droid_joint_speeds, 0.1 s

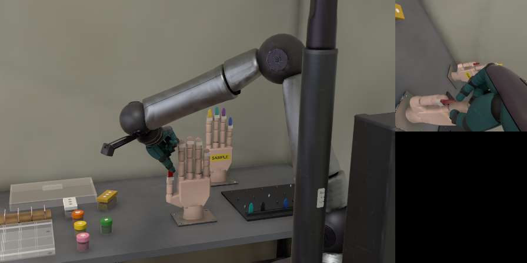R joints -32 21 14 94 -63 77 72, 502 176 167, 2 -55 -83, 96 -21 16, 7, tips 15 31 124, 15 62 126, 6 44 74, -10 40 66, -21 39 60. Torso joints 538. Camera -708 657 616, 88 -40 -27, -42 -91 1

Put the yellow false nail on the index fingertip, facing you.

[-0.08, -0.52, 0.06, 0.67, 0.14, 0.01, 0.20, 0.93, 0.000, 0.000, 0.000, 0.000, 0.000, 0.000, 0.000, 0.000, 0.000, 0.000, 0.000, 0.000, 0.000, 0.000, 0.000, 0.000]
